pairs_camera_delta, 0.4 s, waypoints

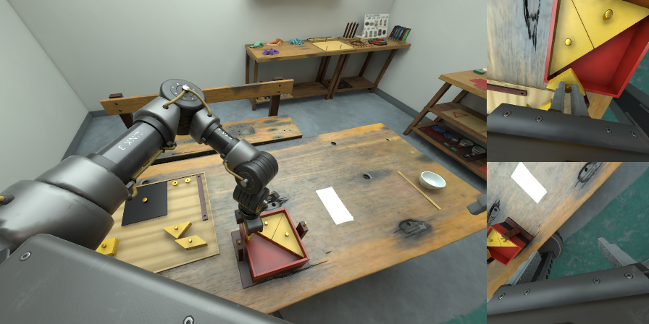R 549 110 364, 0 67 74, 96 20 -18, 110. L 20 222 615, 0 67 75, 26 72 -64, 12. Base. Head 16 48. Camera 1553, 0 -67 -74

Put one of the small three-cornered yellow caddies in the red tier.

R: position x=+0 y=+0 z=+0 | L: position x=+1 y=+17 z=+18 rotation rx=+0.0 ry=-0.2 rz=-0.5 grip=-12 | base forward=+0 left=+0 turn_left=+0.0
